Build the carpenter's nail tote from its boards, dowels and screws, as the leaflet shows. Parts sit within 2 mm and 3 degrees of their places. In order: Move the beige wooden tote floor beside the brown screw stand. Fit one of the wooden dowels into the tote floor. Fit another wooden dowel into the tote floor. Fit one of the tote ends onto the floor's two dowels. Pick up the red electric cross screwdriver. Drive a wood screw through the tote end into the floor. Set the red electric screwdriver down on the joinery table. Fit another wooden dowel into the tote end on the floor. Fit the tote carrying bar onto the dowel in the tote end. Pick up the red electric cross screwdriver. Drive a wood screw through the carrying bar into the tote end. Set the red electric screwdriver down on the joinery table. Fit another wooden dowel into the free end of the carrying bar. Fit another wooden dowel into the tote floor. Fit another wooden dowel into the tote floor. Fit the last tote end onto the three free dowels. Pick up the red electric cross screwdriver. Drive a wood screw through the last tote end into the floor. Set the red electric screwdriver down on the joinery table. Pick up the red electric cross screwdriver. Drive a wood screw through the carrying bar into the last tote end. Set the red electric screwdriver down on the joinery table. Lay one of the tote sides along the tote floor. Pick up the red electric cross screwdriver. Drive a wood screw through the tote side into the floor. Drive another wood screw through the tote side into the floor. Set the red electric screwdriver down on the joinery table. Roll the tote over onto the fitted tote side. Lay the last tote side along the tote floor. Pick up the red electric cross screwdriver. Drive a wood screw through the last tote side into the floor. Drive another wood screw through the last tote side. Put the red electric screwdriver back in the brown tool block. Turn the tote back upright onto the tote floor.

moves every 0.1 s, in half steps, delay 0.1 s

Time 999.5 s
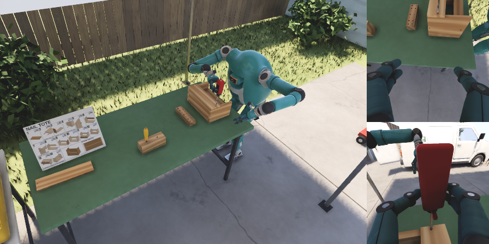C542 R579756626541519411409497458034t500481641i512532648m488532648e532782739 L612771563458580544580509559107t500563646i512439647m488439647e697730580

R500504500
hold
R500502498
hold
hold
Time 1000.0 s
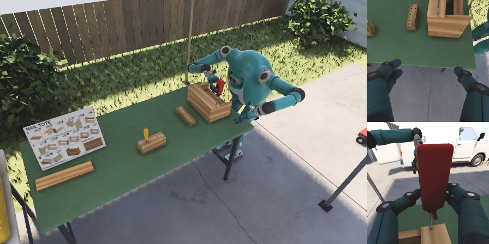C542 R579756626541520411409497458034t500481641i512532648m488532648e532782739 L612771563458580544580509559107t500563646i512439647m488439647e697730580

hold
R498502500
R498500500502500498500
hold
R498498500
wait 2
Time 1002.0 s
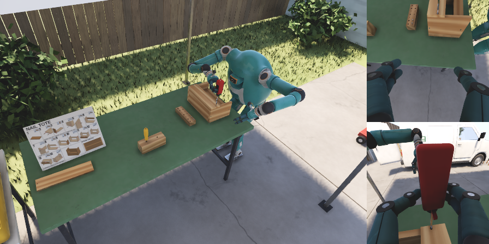C542 R578756626541519411410498457034t500481641i512532648m488532648e532782739 L612771563458580544580509559107t500563646i512439647m488439647e697730580

R502510500
R502510498
R503510496
R501510496
R499510496
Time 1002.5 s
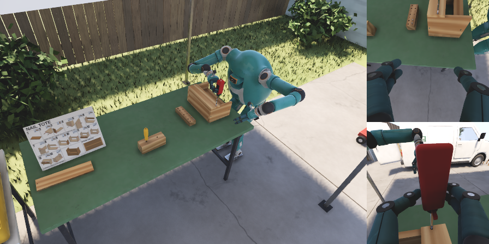C542 R579756626541519411410497457034t500481641i512532648m488532648e532782739 L612771563459580544580509559107t500563646i512439647m488439647e697730580

R497510495
R494510497
R494510499e497496506
R494510501
R495510503
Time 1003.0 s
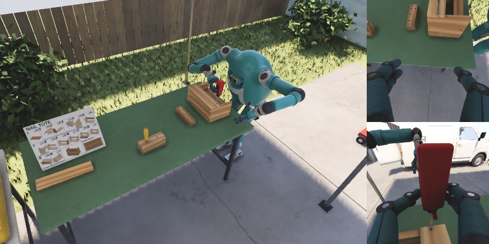C542 R578756625542519411410498457034t500481641i512532648m488532648e532781739 L612771563458580544580509559107t500563646i512439647m488439647e697730580

R497510504t500534480
R499512504
hold
R502512500
R502512498
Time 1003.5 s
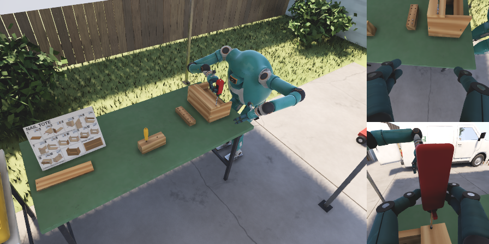C542 R578756626541519411410498457034t500481641i512532648m488532649e532782740 L612771563458580544580509559107t500563646i512439647m488439647e697730580

R503512496
R501512496
hold
R496512497
hold
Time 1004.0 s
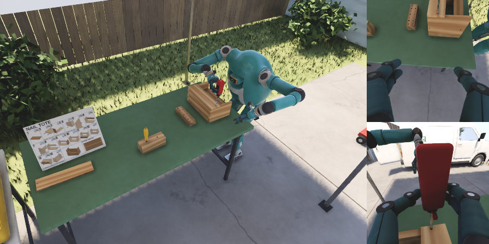C542 R579756626541519411410497457034t500481641i512532648m488532648e532782739 L612771563458580544580509559107t500563646i512439647m488439647e697730580

hold
hold
hold
hold
hold
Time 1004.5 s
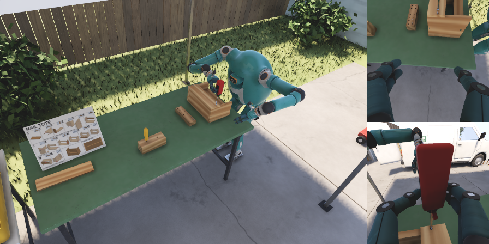C542 R579756626542519411410498457034t500481641i512532648m488532648e532782739 L612771563458580544580509559107t500563646i512439647m488439647e697730580

hold
hold
hold
hold
hold
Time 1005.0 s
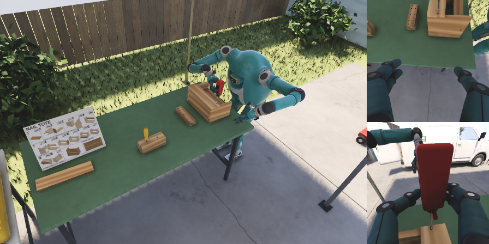C542 R579756626542519411410498457034t500481641i512532648m488532648e532782739 L612771563458580544580509559107t500563646i512439647m488439647e697730580

hold
hold
hold
R498512500
R498514500
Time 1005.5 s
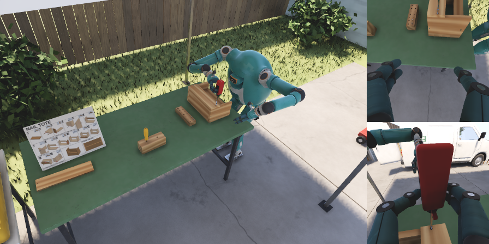C542 R579756626542519411410498457034t500481641i512532648m488532648e532782739 L612771563458580544580509559107t500563646i512439647m488439647e697730580

R498516500504502501500
R498518500t500534481i500461484m500460484
R498520500
hold
hold
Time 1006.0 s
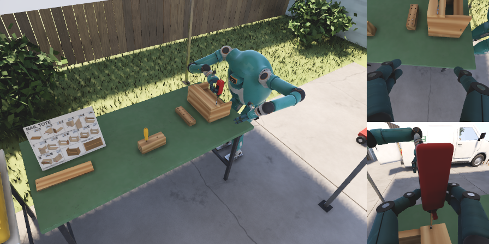C542 R579757626541519411410497457034t500480641i512532648m488532648e532782740 L612771563458580544580509559107t500563646i512439647m488439647e697730580

hold
hold
hold
hold
hold
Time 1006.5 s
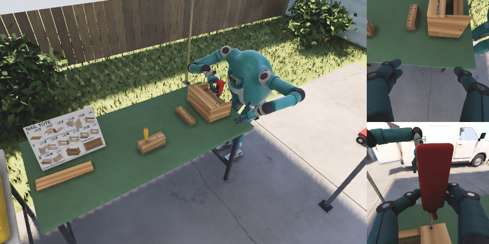C542 R579757626541519411410497457034t500480641i512532648m488532648e532782740 L612771563458580544580509559107t500563646i512439647m488439647e697730580

hold
hold
hold
hold
hold
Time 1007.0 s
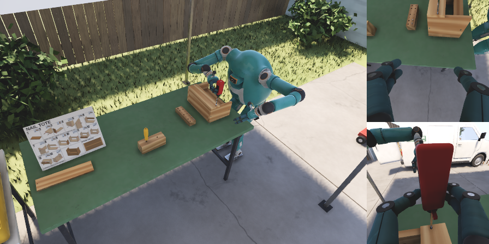C542 R579757626541519411410497457034t500480641i512532648m488532648e532782740 L612771563458580544580509559107t500563646i512439647m488439647e697730580

hold
hold
R498516500
hold
hold
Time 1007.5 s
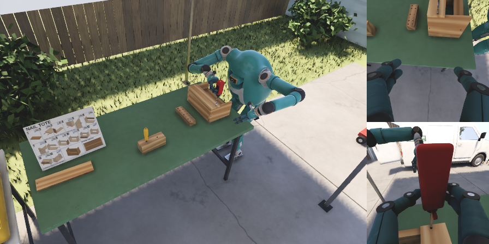C542 R579757626541519411410497457034t500480641i512532648m488532648e532782740 L612771563458580544580509559107t500563646i512439647m488439647e697730580

hold
hold
hold
hold
hold
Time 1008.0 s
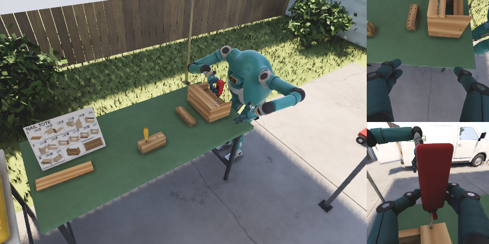C542 R579757626541520411410497457034t500480641i512532648m488532648e532782740 L612771563458580544580509559107t500563646i512439647m488439647e697730580

Rt500533482
hold
hold
hold
hold
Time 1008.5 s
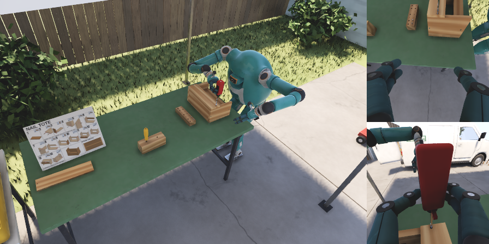C542 R579757626542520411410497457035t500480641i512532648m488532648e532782740 L612771563458580544580509559107t500563646i512439647m488439647e697730580

hold
hold
hold
hold
hold
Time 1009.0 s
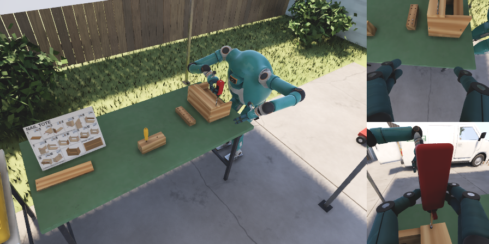C542 R579757626542520411410497457035t500480641i512532648m488532648e532782740 L612771563458580544580509559107t500563646i512439647m488439647e697730580

hold
hold
hold
hold
hold
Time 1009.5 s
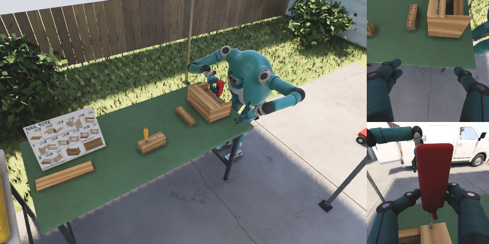C542 R579758626542520411410497457035t500480641i512532648m488532648e532782740 L612771563458580544580509559107t500563646i512439647m488439647e697730580

hold
hold
hold
hold
hold
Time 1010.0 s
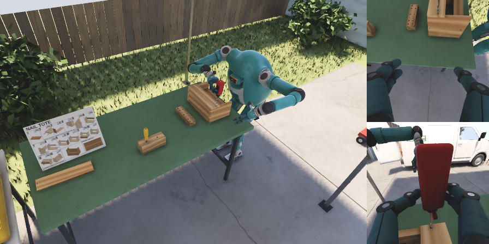C542 R579758626542520411410497457035t500480641i512532648m488532648e532782740 L612771563458580544580509559107t500563646i512439647m488439647e697730580

R496514497504502499500
R496516497
R498518500
R498520500
hold
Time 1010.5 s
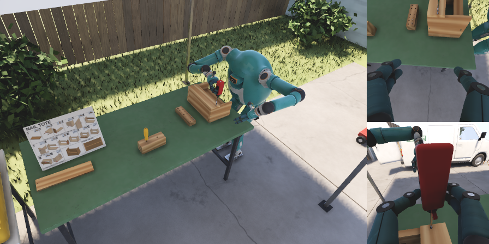C542 R579758626542519411410497457035t500480641i512532648m488532648e532782740 L612771563458580544580509559107t500563646i512439647m488439647e697730580

R496522497506502499500
hold
hold
R496522499
hold
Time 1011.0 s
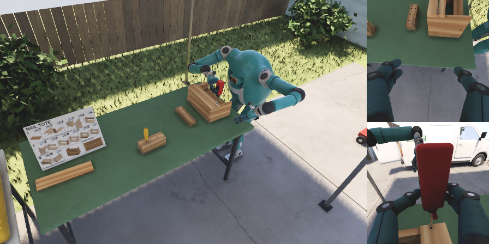C542 R579758626542520411410497457035t500480641i512532648m488532648e532782740 L612771563458580544580509559107t500563646i512439647m488439647e697730580

hold
hold
hold
R498522500
hold
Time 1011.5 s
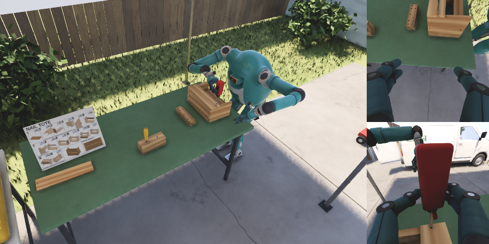C542 R579758626542520411410497457035t500480641i512532648m488532648e532782740 L612771563458580544580509559107t500563646i512439647m488439647e697730580

R496522497
R496522497
hold
hold
R496522499
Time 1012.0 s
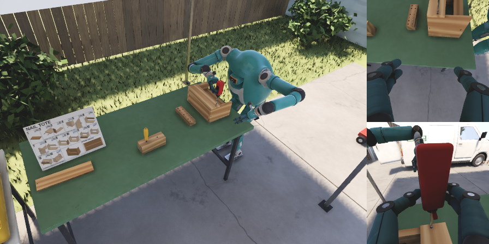C542 R579758626542520411410497457035t500480641i512532648m488532648e532783740 L612771563458580544580509559107t500563646i512439647m488439647e697730580

hold
hold
hold
hold
R496522497
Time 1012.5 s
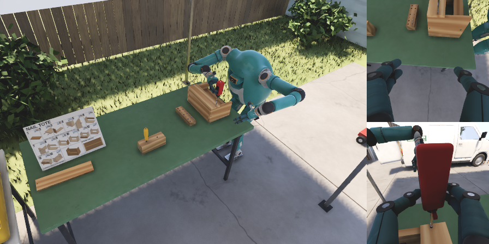C542 R579758626542520411410497457035t500480641i512532648m488532648e532783740 L612771563458580544580509559107t500563646i512439647m488439647e697730580

hold
R498522500
hold
R496524499
hold
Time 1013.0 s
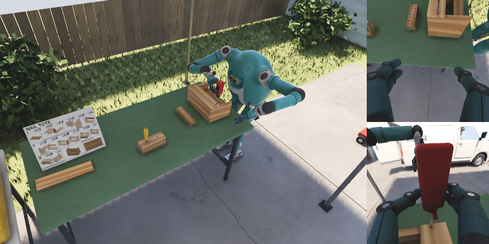C542 R579759626542520411410497457035t500480641i512532648m488532648e532783740 L612771563458580544580509559107t500563646i512439647m488439647e697730580

hold
hold
hold
hold
R496524497
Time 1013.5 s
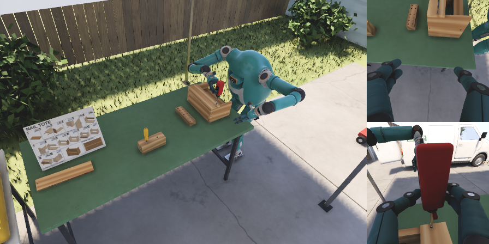C542 R579759626542519411410497457035t500480641i512532648m488532648e532783740 L612771563458580544580509559107t500563646i512439647m488439647e697730580

hold
hold
hold
hold
hold
